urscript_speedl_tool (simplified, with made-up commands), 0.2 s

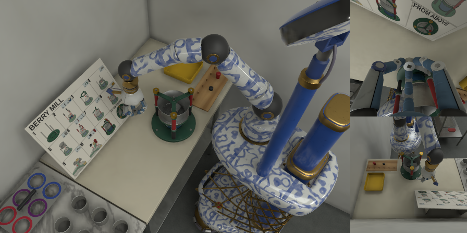R -167 1102 806, -1 100 1, 61 0 79, 19, tips 0 -16 146, 16 9 146, -16 9 146. Base. Camera 1222, 0 82 58, 100 -1 0

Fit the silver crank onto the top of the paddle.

speedl(in_tool([-0.035, 0.034, -0.232, 0.00, 0.00, 0.00]), a=5)
rq_move(246)
set_thumb([0.000, 0.000, 0.000])
set_index([0.000, 0.000, 0.000])
set_middle([0.000, 0.000, 0.000])
set_base([0.000, 0.000, 0.00])
